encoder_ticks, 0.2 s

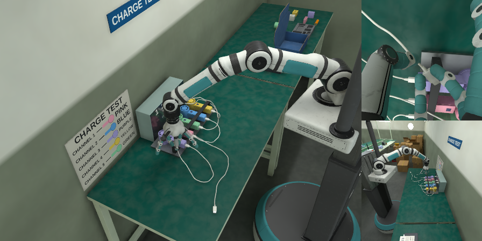R joints -42 64 60 5 57 78, 560 480 100, -6 5 -100, 77 -63 -8, 24, tips 0 -18 144, 93 -30 143, 14 15 145, -14 16 146, -93 -30 143. Torso joints 759. Base. Camera -248 1257 1218, 53 -54 -65, -75 -65 -7
1568,2777,2727,2107,2694,2941,24,0,-18,144,93,-30,143,14,15,145,-14,16,146,-93,-30,143,759,0,0,2048

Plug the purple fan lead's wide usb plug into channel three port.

1579,2793,2710,2102,2696,2899,9,0,-19,144,93,-30,144,10,14,144,-11,15,144,-94,-30,143,759,0,0,2048
